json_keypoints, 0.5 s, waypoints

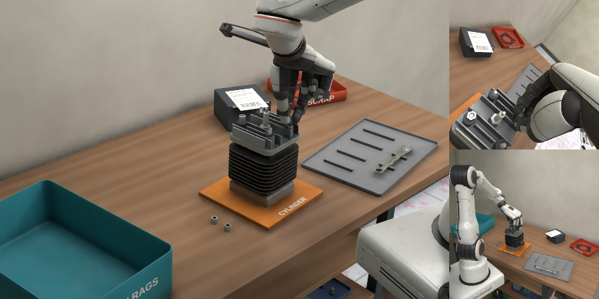R 478 143 204, 1 2 -100, 50 -87 -1, 2, tips 20 53 176, 33 75 178, 9 78 177, -14 58 85, -30 57 77. Base. Camera -661 964 904, 75 -44 -49, -49 -87 2
{"arm": {"points": [476.6, 141.3, 324.1, 472.9, 152.7, 204.2, 483.9, 133.7, 204.0], "thumb": [20.2, 53.5, 176.3], "index": [33.3, 75.3, 177.6], "middle": [8.8, 78.2, 177.1], "ring": [-13.7, 57.9, 85.2], "little": [-30.2, 57.5, 77.2]}, "base": [0.0, 0.0, 0.000]}

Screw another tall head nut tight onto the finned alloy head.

{"arm": {"points": [481.1, 142.3, 322.1, 486.3, 152.2, 202.2, 476.3, 134.9, 202.0], "thumb": [23.2, 63.9, 173.3], "index": [32.3, 70.2, 175.6], "middle": [8.8, 74.2, 175.1], "ring": [-14.7, 59.0, 79.9], "little": [-30.3, 58.8, 73.1]}}
